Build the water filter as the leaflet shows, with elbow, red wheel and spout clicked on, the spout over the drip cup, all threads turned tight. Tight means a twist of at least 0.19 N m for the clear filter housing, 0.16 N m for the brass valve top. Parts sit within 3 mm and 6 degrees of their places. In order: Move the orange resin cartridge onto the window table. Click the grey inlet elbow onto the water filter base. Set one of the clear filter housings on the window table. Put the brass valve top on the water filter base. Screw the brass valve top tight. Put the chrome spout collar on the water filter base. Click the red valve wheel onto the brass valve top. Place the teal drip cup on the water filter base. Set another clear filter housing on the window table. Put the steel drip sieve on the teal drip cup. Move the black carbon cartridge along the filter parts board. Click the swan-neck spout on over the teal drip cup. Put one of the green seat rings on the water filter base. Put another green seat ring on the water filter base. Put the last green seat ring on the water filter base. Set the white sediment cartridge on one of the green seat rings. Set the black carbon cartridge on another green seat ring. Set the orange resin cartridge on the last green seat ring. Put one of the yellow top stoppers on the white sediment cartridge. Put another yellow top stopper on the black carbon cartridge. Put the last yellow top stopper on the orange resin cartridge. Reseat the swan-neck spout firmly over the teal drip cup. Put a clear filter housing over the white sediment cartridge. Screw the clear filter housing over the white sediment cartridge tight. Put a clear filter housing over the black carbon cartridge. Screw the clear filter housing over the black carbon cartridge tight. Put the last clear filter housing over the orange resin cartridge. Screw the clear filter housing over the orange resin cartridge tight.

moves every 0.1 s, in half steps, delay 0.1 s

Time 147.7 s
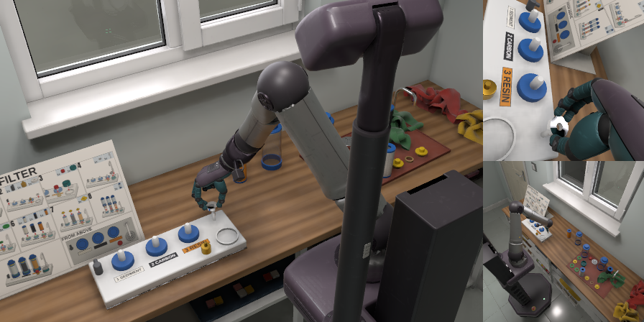C538 R469742516501600500400501503024t514527625i525566626m506567626r490542556l478542551e515623465

Rt502511497i499494498m499493497
hold
R504498500
R506500499m500495499
hold
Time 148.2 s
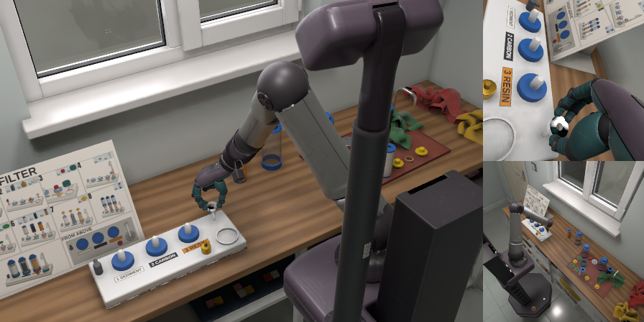C538 R469742516500600500400500503024t515527625i525566625m505566625r490542556l478542551e515623465

R504498500
R503498501
hold
hold
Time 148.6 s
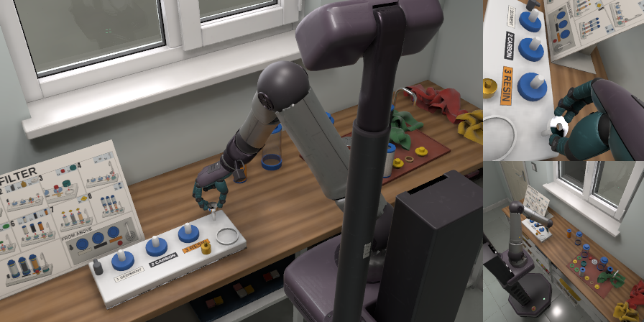C538 R470742516500600500400500503024t515527625i525566625m506566626r490542556l478542551e515623465

R503502501
R504506503
R504516503
R503524501
R502530499
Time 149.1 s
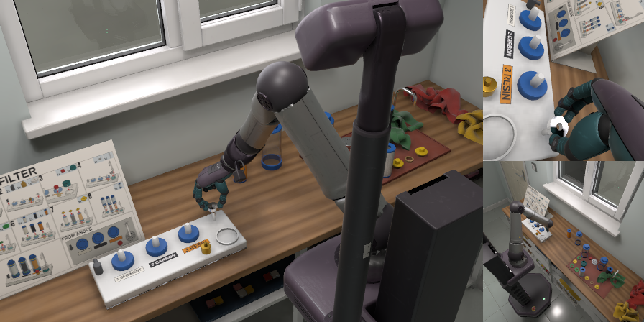C538 R470743516500600500400500503024t515527625i525566625m506566626r490542556l478542551e514624466

R502534499
R503536501
R503536501
R503532498e478522514
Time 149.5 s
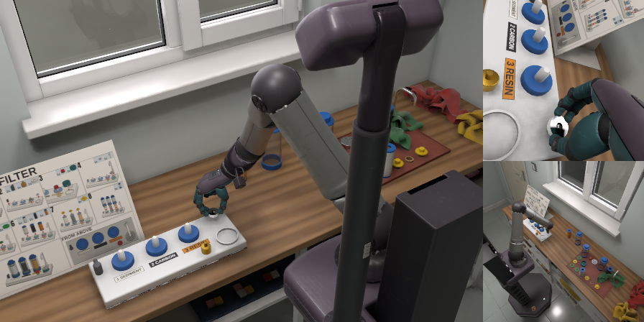C538 R470749516500600500400500503024t515527625i525566625m506566626r490542556l478542551e512627469

R502526499
R503516498t500511497m500494498
hold
hold
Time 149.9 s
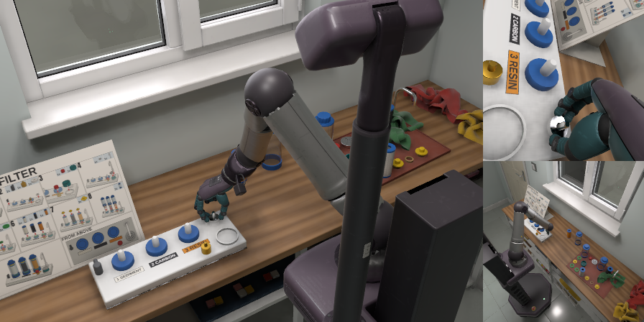C538 R470754516500600500400500503024t515527625i525566625m506566626r490542556l478542551e508630471

hold
Rt500505499i499497499m500497499
R502500499t501500500i500499500m500499500
Rt500498500i500502500m500502500
Rt500496500i500504500m500505500
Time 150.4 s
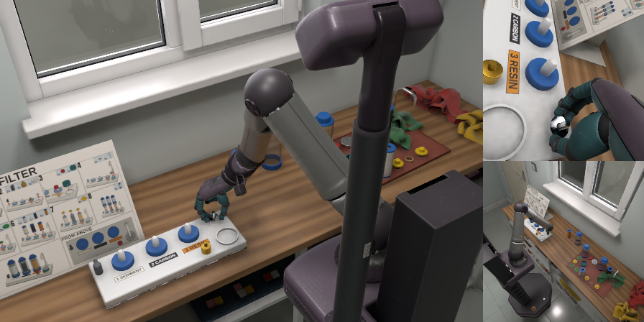C538 R470754516500600500400500504025t515526624i524566625m505566625r490542556l478542551e508630471

Rt500493500i500508500m500509500r500499502l500499501
Rt500492500i499507500m500509500r500497503l500499503
R503498501t500493500m501508500r500498506
Rt500495500r500499504l501498506
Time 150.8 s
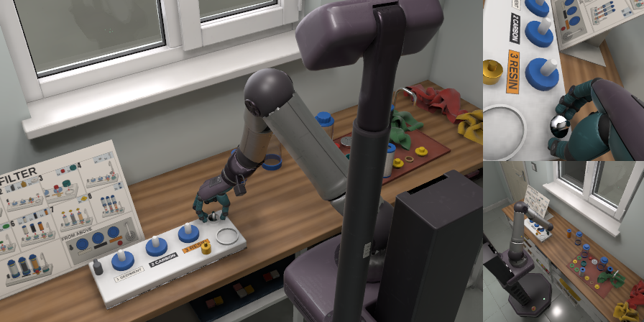C538 R470754516500600500400500503037t515520624i524573625m505573625r490541558l478541552e508630471

Rt500499500m501503500r500500503l500500503
R502488499t500501500m501502500r500500502l500500503
R504470500t500502500r500500502l500500502
R509448504m500498500r500500502l501500502
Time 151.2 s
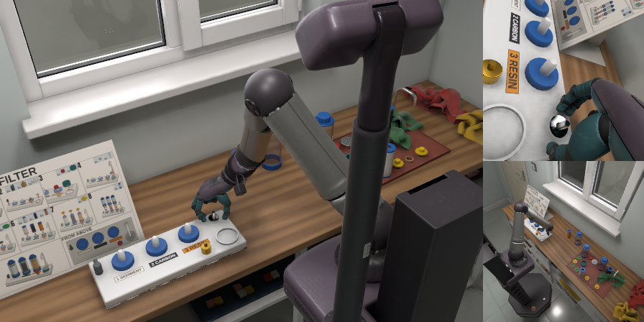C538 R470754516500600500400500503044t515517624i524575625m507578625r490540562l478540557e509630471

R518428513t500501500m499497500r500500502
R535422526500504500500m499497500r500500502l501500501
R555426545500508500500
R574438562500512500500l500499501e535480501
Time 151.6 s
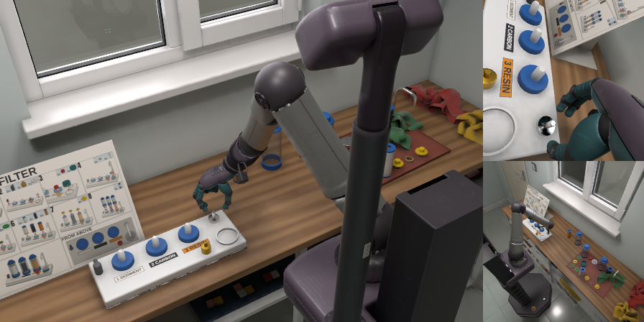C538 R473742519500600500400500505042t515518624i524575625m506575625r490540565l479540559e517622467

R587450573500514500500e528488514
R595458580500514500500e524496523
R598462581500514500500e524500530
R599462582500514500500e521502534
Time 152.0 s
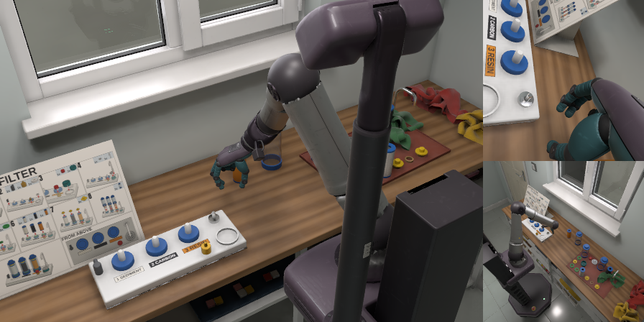C538 R487733532500600500401500513041t515518624i524575625m506575625r490540566l479539560e522621470

R600462581500514500500e519504538
R599462582500514500500e518508540
R600464581500514500500e517512543
R599464582500514500500e518514545
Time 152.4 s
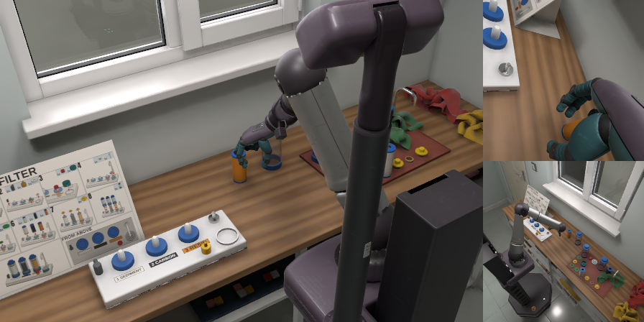C538 R502728545500600500402500520041t515518624i524575625m506575625r490540566l478539560e524621475

R600464581500514500500e518516549
R598462581500514500500e522518552
R598464581500516500500e523522554
R598462581500514500500e525524557
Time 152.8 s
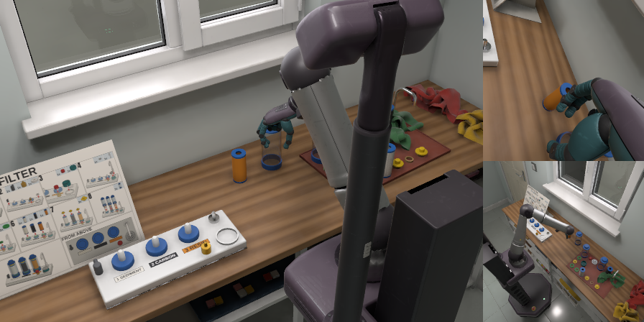C538 R519721559500600500404500528041t515518624i524575625m506575625r490540566l478539560e528624483

R599464582500514500500e529528560
R599462582500514500500e534530561
R598464581500516500500e537534562
R598466581500516500500e541538562
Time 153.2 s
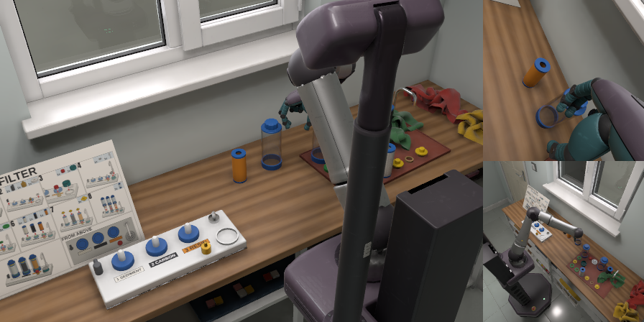C538 R535715574500600499407500536041t515518624i524575625m506575625r490540566l478539560e532628493

R598470581502514499500e548542565
R599478582502514499500e556548567
R600490581500514500500e561554569
R593510576500514500500e563562568
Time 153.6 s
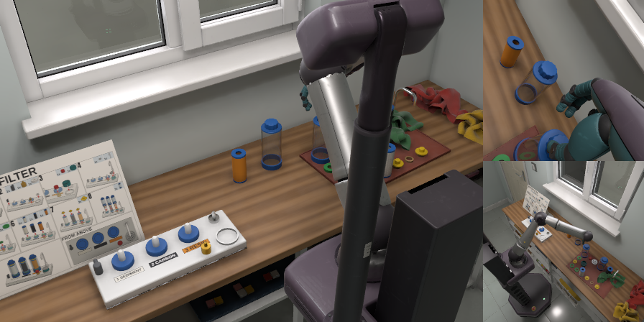C538 R552710588500600500410500544041t515518624i524575625m506575625r490540566l478539560e540635504

R584534568501512502500e557566562
R564562553503510501500
R546588536502508499500
R528606521
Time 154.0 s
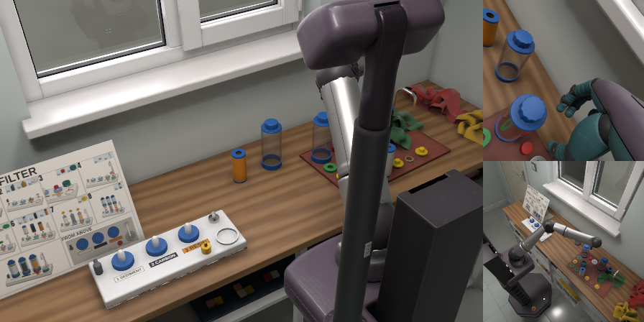C538 R567716602500600499414500551041t515518624i524575625m506575625r490540566l478539560e552649517

R514612508
R505606502
R501592497e500542521
R499574498e498536517
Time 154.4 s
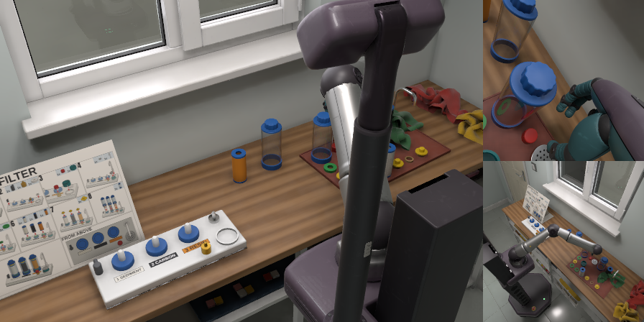C538 R570735604500600499415500552041t515518624i524575625m506575625r490540566l478539560e553656521

R499554498e498528513
R499534498e500518509
R500518496e500510504
Re499504503
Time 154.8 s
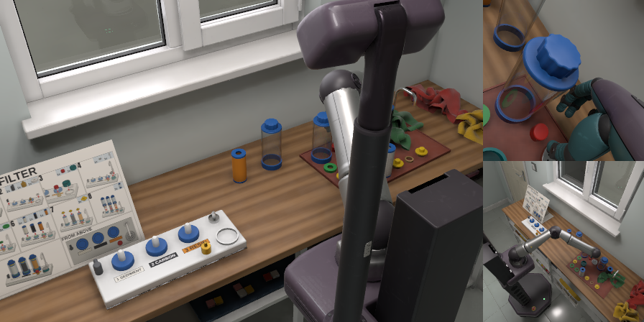C538 R570744604500600499415501552041t515518624i524575625m506575625r490540566l479539560e553660523

hold
hold
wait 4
R498498497
hold
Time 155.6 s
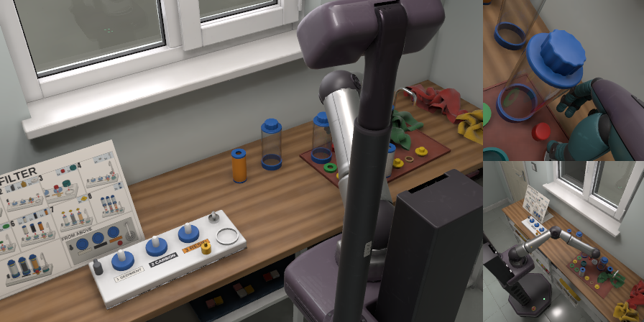C538 R570745604500600500415500552041t515518624i524575625m506575625r490540566l478539560e553660523

hold
hold
hold
R496508497501500502500
R495522498
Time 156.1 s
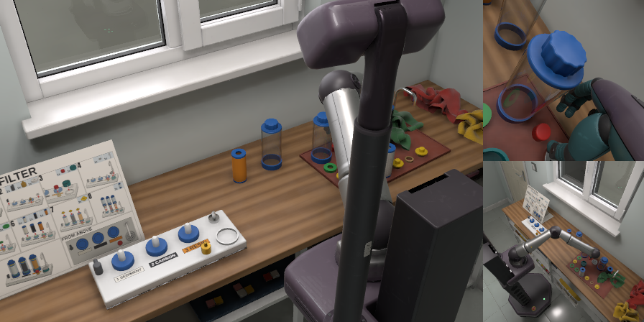C538 R570745604500600500415500552041t515518624i524575625m506575625r490540566l478539560e553660523

R496540497e501526506
R499552498e500536509
R501554497
R499548498
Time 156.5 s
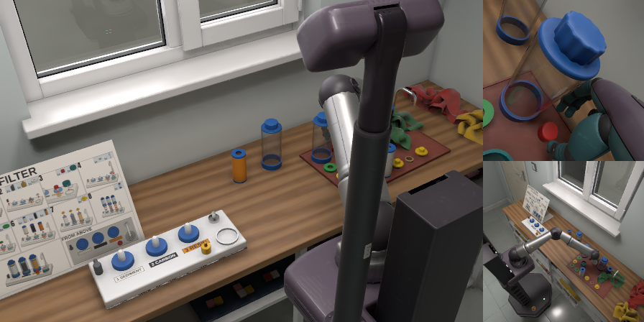C538 R569752604500600500415500552041t515518624i524575625m506575625r490540566l479539560e553663524

R501540497
R501530497
R501516497
R499508498
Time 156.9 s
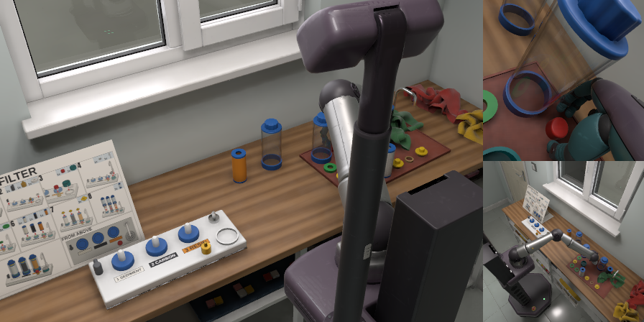C538 R569759604499600500415500552041t515518624i524575625m506575625r490540566l478539560e554668525

hold
hold
hold
Rt500505500i500496500m500496500
hold
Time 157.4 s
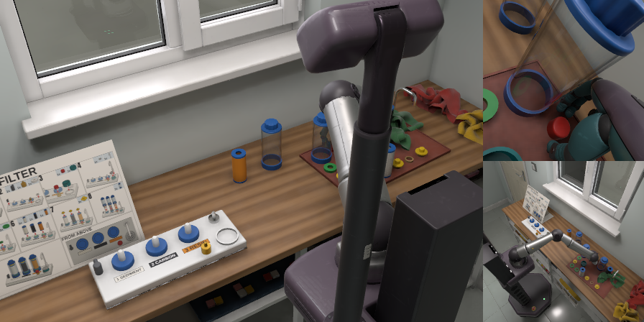C538 R569760604499600500415500552041t515518624i524575625m506575625r490540566l479539560e554668526

Rt500505500i500496500m500496500
Rt500504500i500496500m500496500
Rt500504500i500496500m500496500
Rt500504500i500496500m500496500
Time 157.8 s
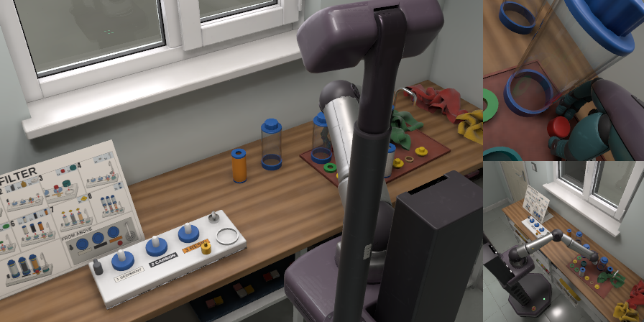C538 R569760604500600500415500552030t515524624i524569625m506570625r490540566l478539560e554668526

Rt500504500i500496500m500496500
Rt500505500i500496500m500496500
Rt500499500i500495500m500501500
Rt500504499i500499500m500499500
R501498497t501509498i499498499m500497499r500501498l500501498
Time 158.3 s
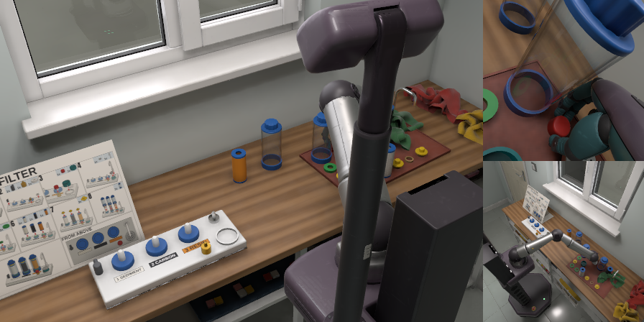C538 R569760604499600500415500552025t515526625i524565626m506567625r490540566l478539560e554668526

Rt501511498r500500497l501500497
Rt501507498l501500497
Rt500507498i500496499r500500497l501501497
Rm500496498r500500497l501500498
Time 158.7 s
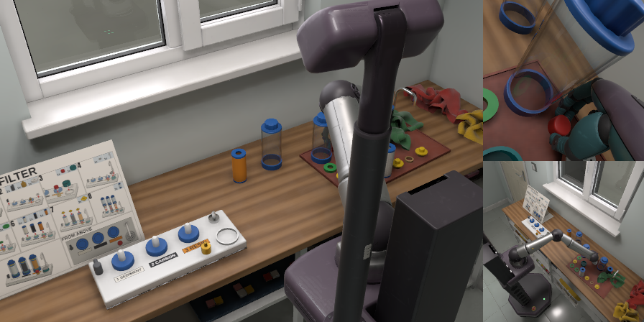C538 R569760604500600500415500552023t515528624i523566625m506567625r490540563l479539557e554668526

Rl500500498
Rr500500497l500500498
hold
Ri499497499r500501498l500501498
R499488498
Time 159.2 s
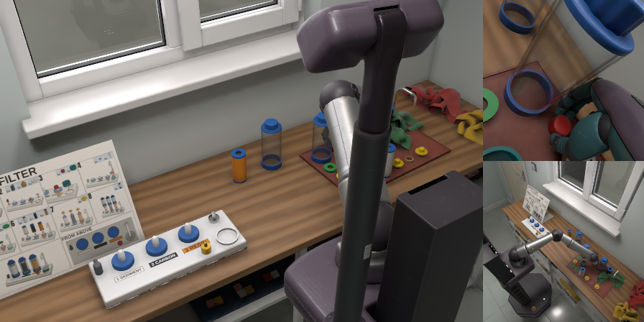C538 R569760604499600500415500553023t515528624i524565625m506566625r490540559l479540554e554668526

R499470498
R499442498r500501499l500501499
R501414497
R499390498e492448477
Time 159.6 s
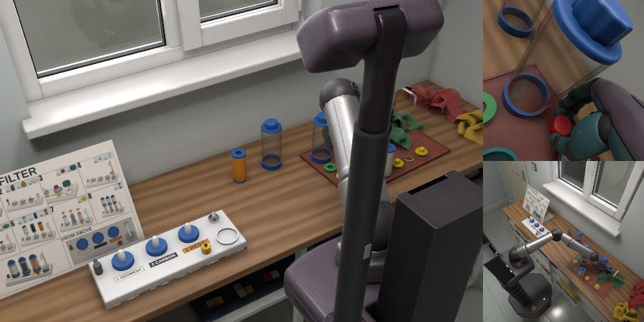C538 R569756604500600500415500552023t515528624i524565625m506566625r490541558l478541553e554666525

R499376498m500497499r499501499l500500499e490446474
R498370497e490448474
R497366495e495446471
R490374487e491446468
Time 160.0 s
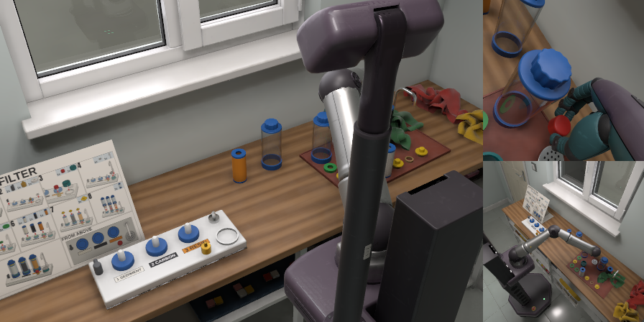C538 R569736604499600500415499552023t515528624i524566625m506567625r490542557l478541551e552656520

R480386477500496500500e485446465
R465408458500492500500e472442458
R447434438500488500500e458438450
R433458421500486500500e448436440
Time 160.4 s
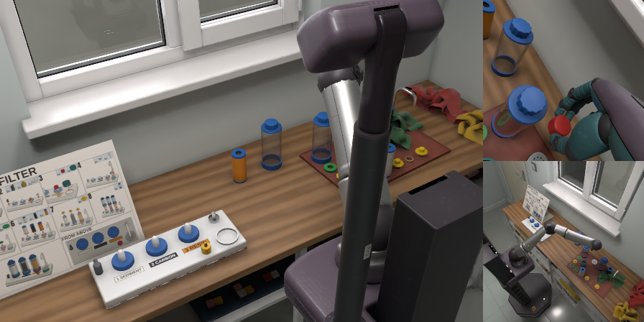C538 R566716600500600500414499551023t515528624i524566625m506567625r490542557l478541551e550646514

R421478409500482500500e444438433
R415494401500482500500t501508498i500496499m500496499r500501499e446442427
R411504398498480501500t501509498m500495499
R411512398497480499500t501510498i499495499
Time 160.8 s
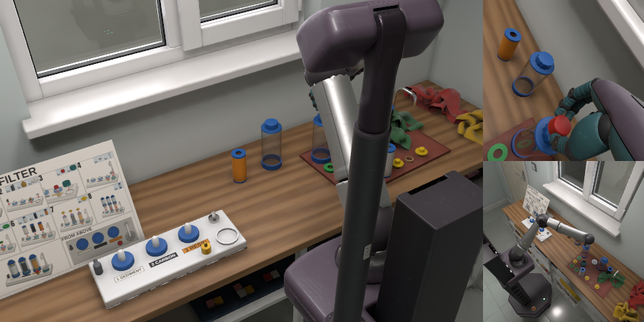C538 R554711586500600501410499543023t515528624i524565625m506567625r490542557l478541551e541635503

R414516399499480498500
R414522399499480498500m500494498e467458429
R414522399500480500500m500495498e473462431
R414524399498480501500t500508498l500501500e478466432
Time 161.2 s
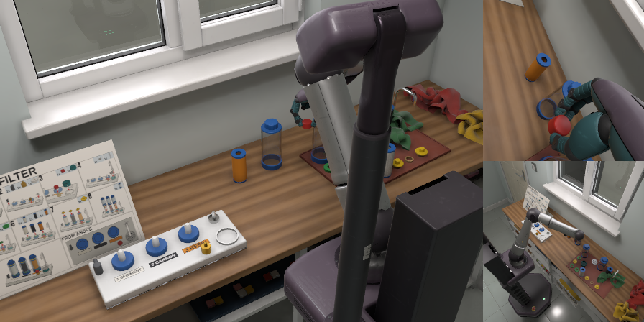C538 R538714569500600501405500532022t515529624i523565625m506566625r490543556l478541551e535627489

R415524401498482501500t500507498i500496499m500496499e485470433
R415524401498482501500e490472432
R415524401500482500500l501500500e493474435
R414524399500480500500i499497499e497476437
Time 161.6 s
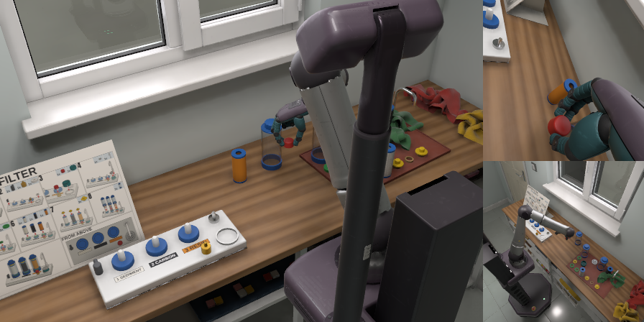C538 R524718552500600500402500521022t515528624i524565625m506566625r490543556l478542551e532621478

R415524401500480500500e500478443
R415526401500480500500e502482446
R415524401500480500500e502484451
R415524401500482500500
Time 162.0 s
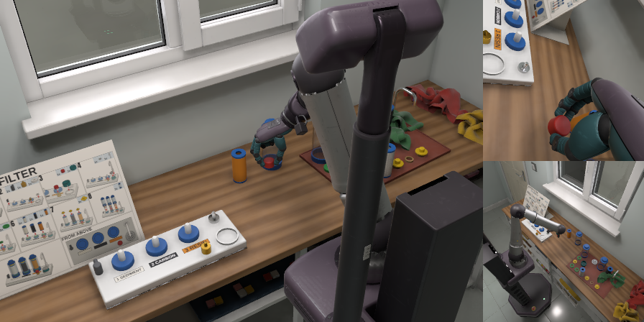C538 R507724533500600500400500508022t515528624i523565625m506566625r490543556l478542551e532616465

R415524401500482500500
R417524400500482500500
R417524400498480501500
R417524400498480501500
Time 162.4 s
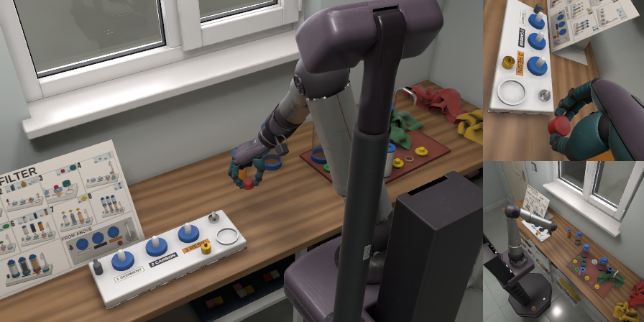C538 R494727518501600501400501498022t515528624i523565625m506566625r490543556l478542551e532615460

R415524401500480500500e484502472
R419524403500482500500e478504473
R422526406500482500500
R434530418500486500500
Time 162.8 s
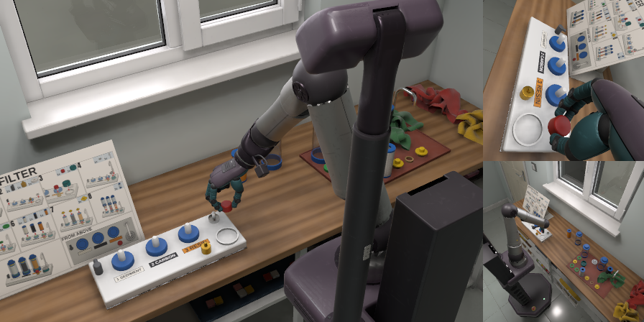C538 R479732501501600500401501487022t515528624i523565625m506566625r490543556l478542551e530615455

R444534433501488502500
R458534450501490502500
R473532467
R486522478498496501500
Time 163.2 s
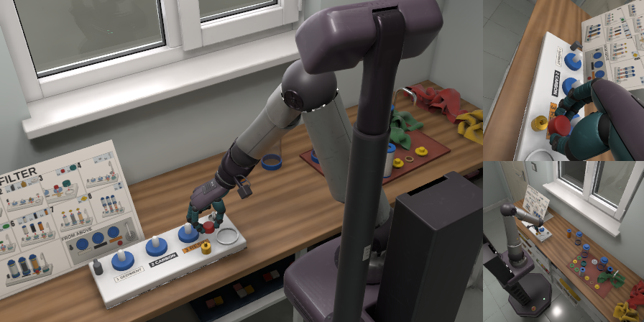C538 R468738488501600501402501479022t515528624i523565625m506566625r490543556l478542551e525616453

R494512490
hold
hold
hold
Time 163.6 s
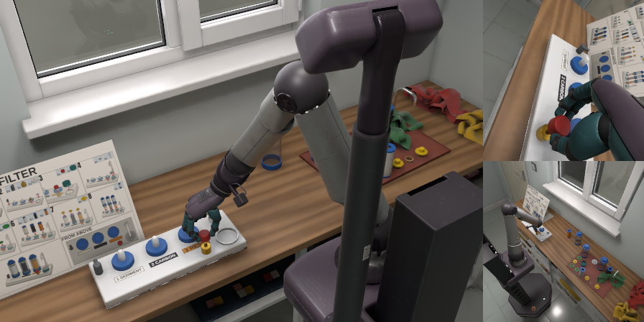C538 R466741486501600500403501477022t515528624i523565625m506566625r490543556l478542551e522618454

hold
hold
R504498500
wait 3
R503508501503500501500
R503518501505500502500
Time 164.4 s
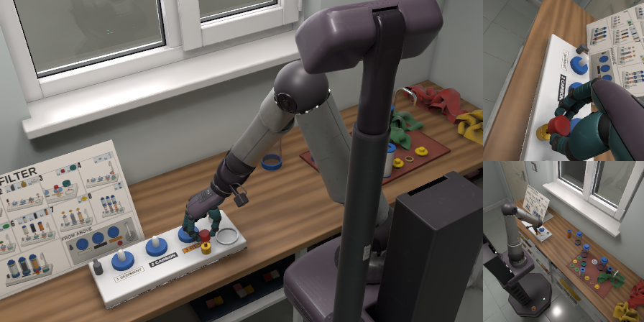C538 R466741486501600500403501477022t515528624i523565625m506566625r490543556l478542551e522618454

R503528501
R503532501
R503530501
R503524501
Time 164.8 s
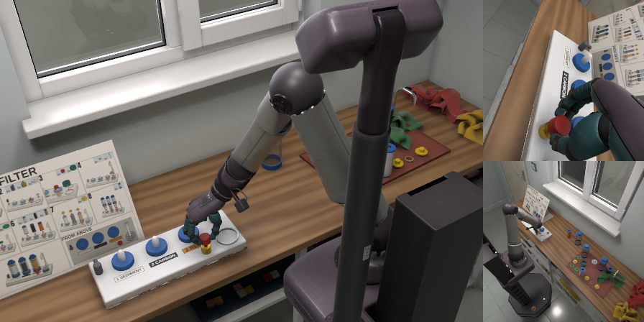C538 R466746486500600502403501477022t515528624i523565625m506566625r490543556l478542551e519620456

R503514498
R503506498
hold
hold
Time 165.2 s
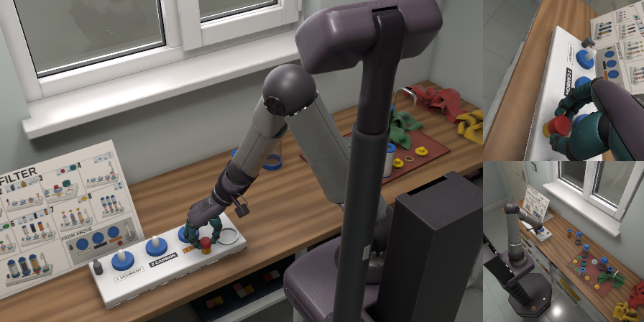C538 R466748486500600502403501477022t515528624i523565625m506566625r490543556l478542551e517621457

Rt501507499m499495498
hold
Rt502512497i500494499m500493497r500500501l500499501
R503502501t502519494i499491498m500490496
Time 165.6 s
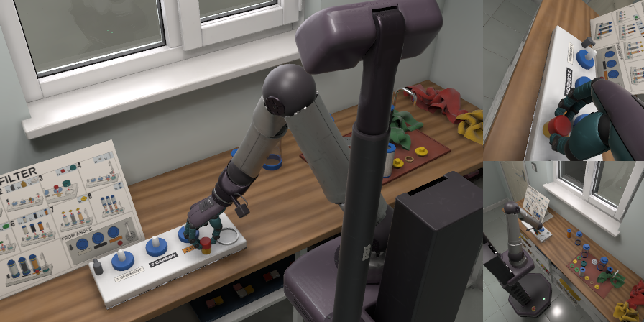C538 R466748486500600502403501477022t515528624i523565625m506566625r490543556l478542551e517621457

R503504501e491506496
R502508499t501519494m500490496r500500499l500500499
R502512499t501521493i499490497m500488496
R502514499t502524492i499489497
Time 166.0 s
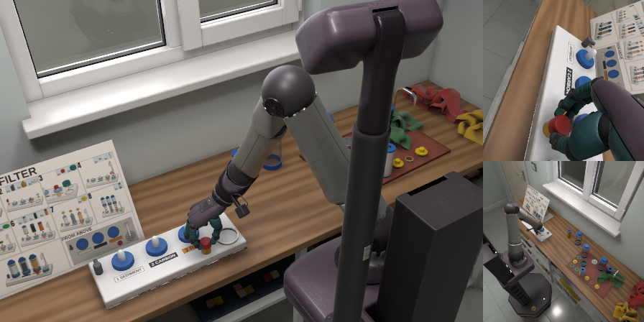C538 R466749486500600502403501477020t516529624i524564625m506565624r490543557l478541552e516621457

R503518498t502527490i498488496m499487495
R503520498
R504522500
R503520501m500488496
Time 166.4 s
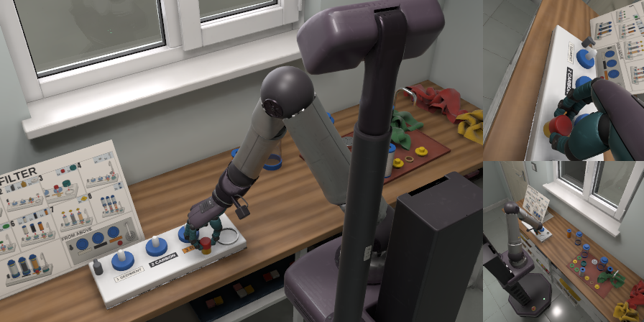C538 R466749486500600502403500477019t516529624i524563624m505565624r490543556l478541551e516622457

hold
R504518500501500497500
hold
hold
R504508500
